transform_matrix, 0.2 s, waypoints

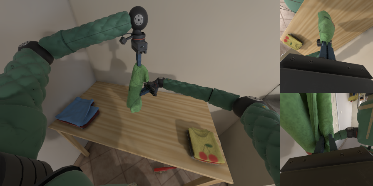R 653 152 1094, -78 62 -3, -62 -78 0, 17. L 671 166 1307, 0 0 -100, 82 57 0, 2. Base. Camera 148 24 1555, 73 19 -66, 25 -97 0
right matrix: 0.026 -0.624 -0.781 0.653 -0.020 -0.781 0.624 0.152 -0.999 -0.001 -0.033 1.094; gripper: 0.017
left matrix: -0.566 0.825 0.000 0.671 0.825 0.566 -0.003 0.166 -0.003 -0.001 -1.000 1.307; gripper: 0.002
base: 0.000 0.000 0.000

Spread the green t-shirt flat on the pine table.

right matrix: 0.026 -0.626 -0.780 0.656 -0.020 -0.780 0.625 0.156 -0.999 -0.001 -0.033 1.094; gripper: 0.011
left matrix: -0.565 0.825 0.000 0.671 0.825 0.565 -0.003 0.166 -0.002 -0.001 -1.000 1.307; gripper: 0.000
